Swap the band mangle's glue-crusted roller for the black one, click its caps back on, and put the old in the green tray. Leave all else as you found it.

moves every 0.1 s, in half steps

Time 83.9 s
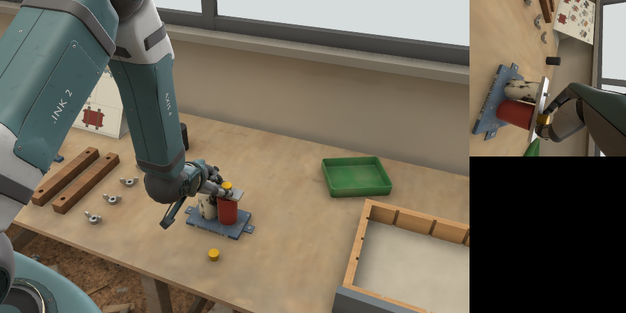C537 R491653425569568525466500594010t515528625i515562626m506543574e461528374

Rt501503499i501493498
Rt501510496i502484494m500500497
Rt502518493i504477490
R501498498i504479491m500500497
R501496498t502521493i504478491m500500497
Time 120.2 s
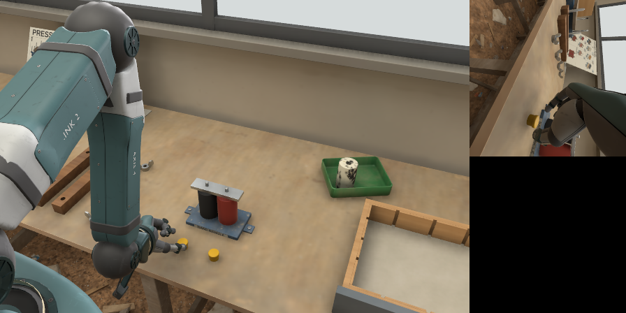C537 R462674406564568536451500587025t515519624i515575625m507543574e452551388

R511526505500502500500
R511528505t500505500i500495500
R509520505500502500500t500504500i500495500
R504512499t500504500i500495500
R502504501t500504500i500495500
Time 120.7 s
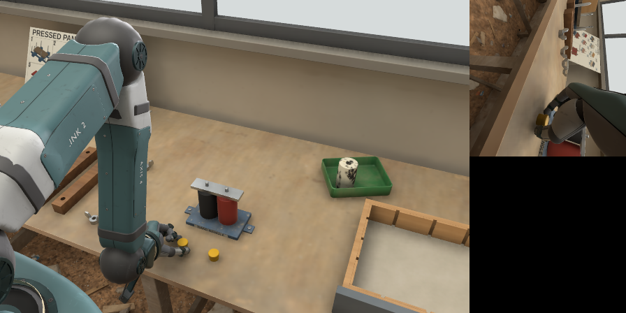C537 R465680407565568535452500588014t515526624i515566626m507543574e454556389

Rt500504500i500494500
Rt500505500i500494500
Rt500501500i500498500
Rt500505498i500495498m500500499
Rt500509497i501492497m500500497
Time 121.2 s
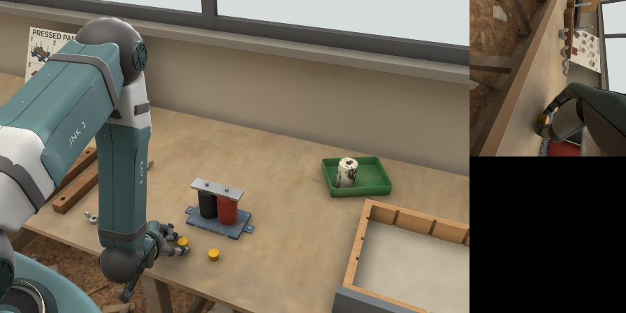C537 R465680407565568535452500588010t515529624i515563625m507543574e454556389

Rt501511497i502490497
R501498498m500500497
R501488498t501511497i501490497m500500497
R502474501m500500497
R506448506500502500500i501489497m500500497
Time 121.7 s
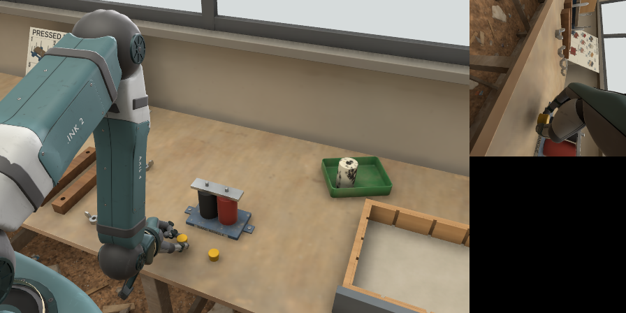C537 R465676407565568535452500588008t515530624i515562625m507543569e454554389

R515426511500504500500m500500497
R531418522500506500500m500500497
R545422531500508500500m500500497
R557432539500510500500
R565442546500512500500m500501497
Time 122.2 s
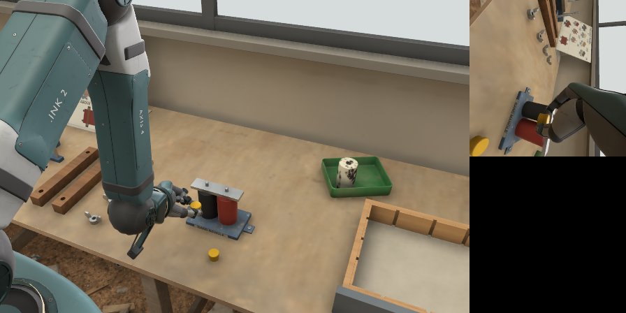C537 R475656415567568530459500591008t515530624i515562625m507544565e456531379

R572454550500512500500
R572464550500512500500
R560476542500510500500
R543488530
R522496515
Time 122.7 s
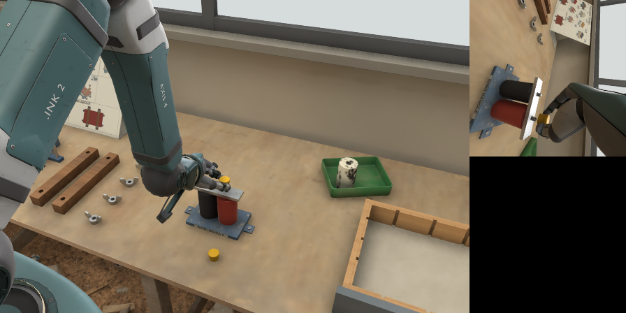C537 R490649426569568525466500594008t515530624i515562625m507544563e460523372

hold
hold
hold
R501506498500500500500
R501510496
R501512498
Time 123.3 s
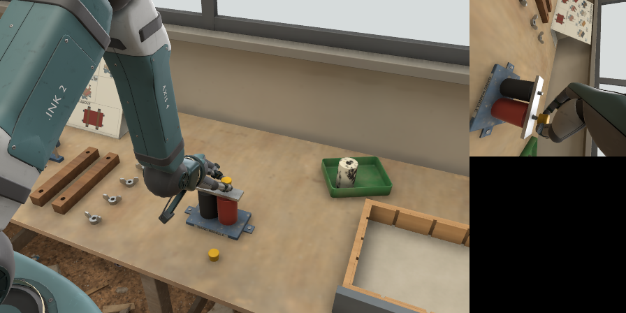C537 R491650425569568524467500594008t515530624i515562625m507544563e460524372

R500512500
R498512499
R499512497
hold
hold
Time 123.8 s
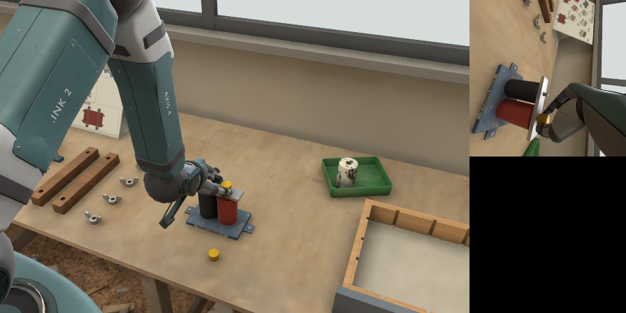C537 R491653425569568525467500594008t515530624i515562625m507544563e461527374

hold
R500502500t501505499i501494498
Rt500499500i500499500
R501502498t500498500i500502500
Rt500496500i500504500
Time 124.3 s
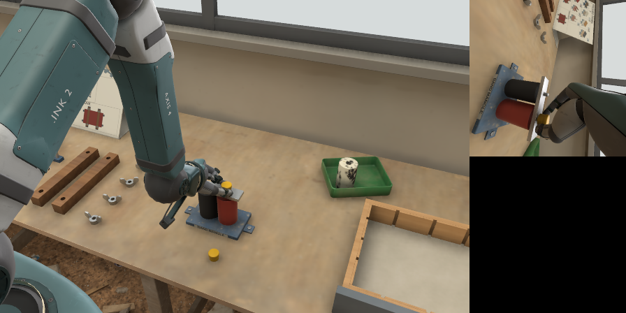C537 R491653425569568525467500594011t515528624i515563626m507544563e461527374

Rt500493500i500509500m500500502
Rt500494500m500497504
Rt500497500i500505500m500498507
R500484500m499499507
R500462500m499501506
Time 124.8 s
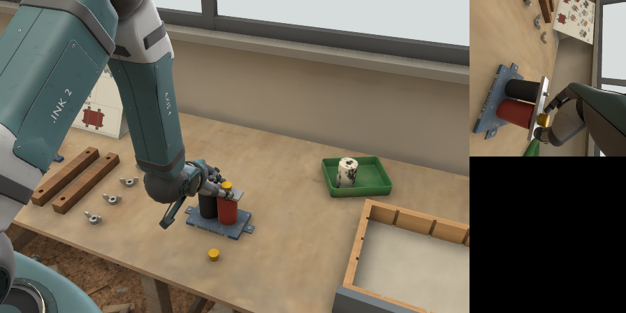C537 R491652425569568524467500594020t515522624i515572626m507542570e461526373

R502458488500502500500m500501504
R505472472500504500500
R506492468500504500500
R506504475500504500500
R504510487
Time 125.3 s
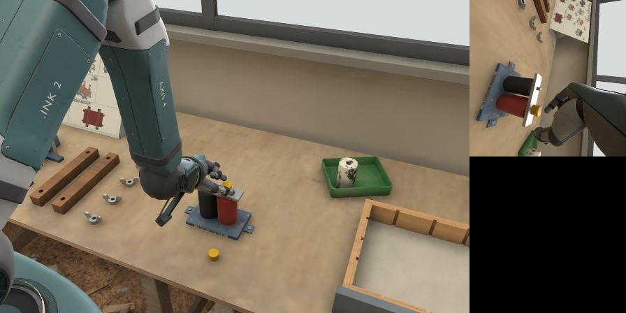C537 R492646419570568523469500595021t515522624i515572626m507543573e461521369

R502512494
R501516498
R501518498
R501518496m499500501
R503524497i501499500
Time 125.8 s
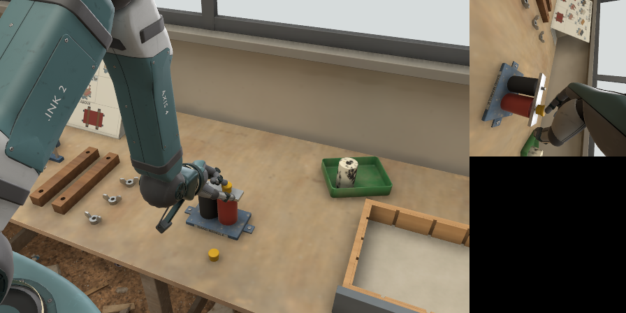C537 R492649418570567523469499595021t515522624i514573625m507543574e462524371

R503524497
hold
hold
R503504499i502498500
R503488503i502498501
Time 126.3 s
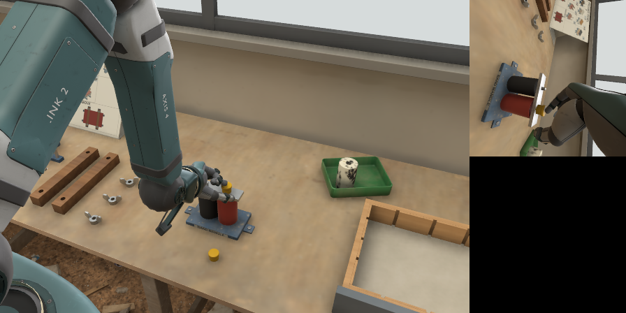C537 R491649418570567524470498595021t515522624i514573625m506543574e462524371

R500482519496498501500
R497484530498496499500
R497498530498496499500i499500499
R497512524
R498524514500498500500i499501500
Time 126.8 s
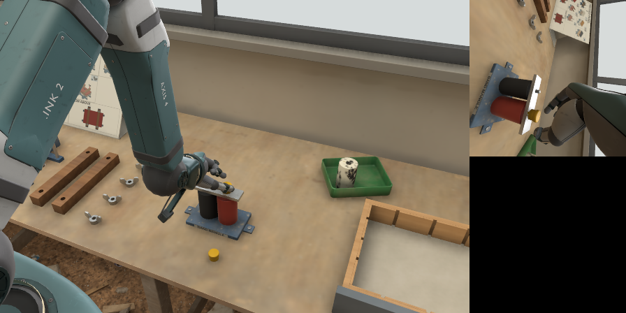C537 R491648425569568524467500594020t515522624i515571625m506543574e460523371

R498532506
R499524502
hold
hold
hold
